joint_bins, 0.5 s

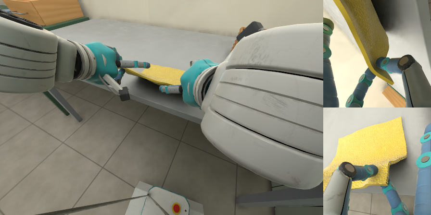R joints 40 15 -75 117 -15 -92 -118, 394 19 94, 81 22 -54, -45 -34 -82, 1, tips 0 -8 120, 81 0 120, 0 6 119, -75 0 122. L joints 51 55 -91 138 -9 -93 116, 405 220 95, 84 3 -54, -52 -21 -83, 0, tips 0 8 120, 75 0 122, 0 -6 119, -83 0 119. Torso joints 454. Base. Head 17 49. Camera 151 23 264, 63 20 -75, 30 -96 0

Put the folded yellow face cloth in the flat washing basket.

150 130 166 133 189 111 101 0 128 128 128 128 128 128 128 128 128 128 128 128 154 131 163 134 207 123 119 0 128 128 128 128 128 128 128 128 128 128 128 128 128 128 128 128 128 128
